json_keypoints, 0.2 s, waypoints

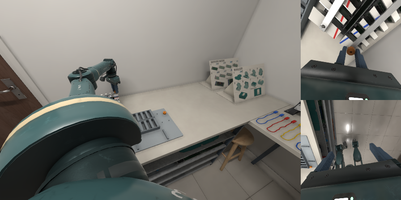R 398 -124 313, 0 0 -100, 0 -100 0, 110. L 259 781 135, 0 0 -100, -26 97 0, 27. Base. Head 54 36. Camera 81 71 538, 48 65 -59, 81 -59 0
{"right": {"points": [397.5, -123.6, 432.7, 397.5, -58.6, 312.7, 397.5, -188.6, 312.7]}, "left": {"points": [259.1, 780.2, 255.0, 253.2, 803.1, 135.0, 265.3, 757.9, 134.9]}, "base": [0.0, 0.0, 0.000], "head": [0.942, 0.628]}

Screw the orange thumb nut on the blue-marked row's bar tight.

{"left": {"points": [259.2, 780.0, 254.7, 256.8, 790.0, 134.7, 262.0, 770.5, 134.7]}, "base": [-0.1, 0.0, 0.000], "head": [0.939, 0.628]}
